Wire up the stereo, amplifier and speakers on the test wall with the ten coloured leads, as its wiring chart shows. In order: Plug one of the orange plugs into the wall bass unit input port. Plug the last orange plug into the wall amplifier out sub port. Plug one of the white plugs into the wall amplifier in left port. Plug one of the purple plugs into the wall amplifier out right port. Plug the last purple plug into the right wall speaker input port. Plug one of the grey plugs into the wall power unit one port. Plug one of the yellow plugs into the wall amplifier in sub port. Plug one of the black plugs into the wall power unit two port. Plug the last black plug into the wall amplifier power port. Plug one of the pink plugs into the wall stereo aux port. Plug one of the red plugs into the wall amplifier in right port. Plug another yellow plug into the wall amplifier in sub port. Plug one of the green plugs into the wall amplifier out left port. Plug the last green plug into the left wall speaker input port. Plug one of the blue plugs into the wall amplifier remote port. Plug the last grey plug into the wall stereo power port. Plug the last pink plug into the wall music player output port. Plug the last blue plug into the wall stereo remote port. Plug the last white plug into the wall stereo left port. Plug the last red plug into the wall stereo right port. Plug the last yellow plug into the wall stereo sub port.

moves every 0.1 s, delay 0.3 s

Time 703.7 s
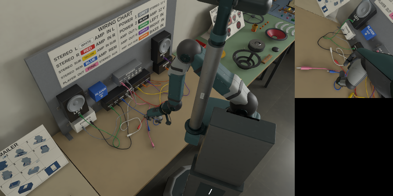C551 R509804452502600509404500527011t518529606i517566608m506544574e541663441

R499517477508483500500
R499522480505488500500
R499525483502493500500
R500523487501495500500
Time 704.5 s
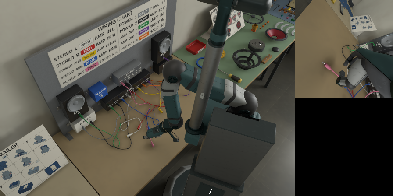C551 R508820435494595531402501480011t518529606i517566608m506544574e528681430

R500502498
hold
hold
hold
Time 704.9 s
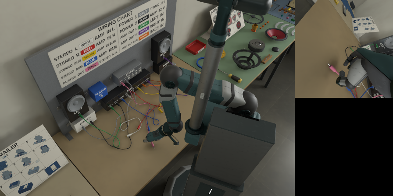C551 R508824433493595530402500479011t518529606i517566608m506544574e526685429

R500509500
R500518500
R501520501
R500517501
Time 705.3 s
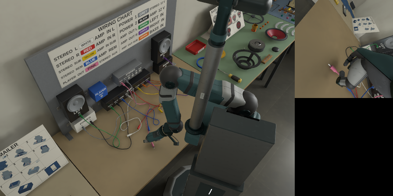C551 R507825433493595530402499479011t518529606i517566608m506544574e526686429

R501513500
R501510499
hold
hold
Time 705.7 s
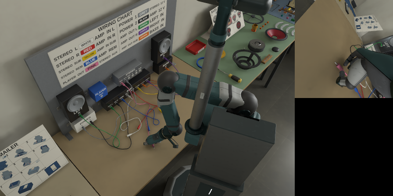C551 R507833433493595530402500479011t518529606i517566608m506544574e524694430

R500501500t500505500i500495500
hold
hold
Ri500496500
